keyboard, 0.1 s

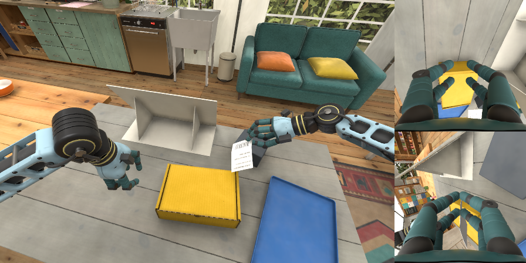R 195 438 404, -76 60 24, 57 80 -18, 0, tips 19 -7 131, 19 5 131, -19 6 131, -19 -7 131. L -179 434 252, 11 97 21, 5 -22 97, 22, tips 19 19 131, 19 -19 131, -19 -19 131, -19 19 131. Base. Head -6 46. Camera 1395, 1 72 70, 100 -2 0

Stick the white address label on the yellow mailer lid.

R> a15 s15 q2 L> x1
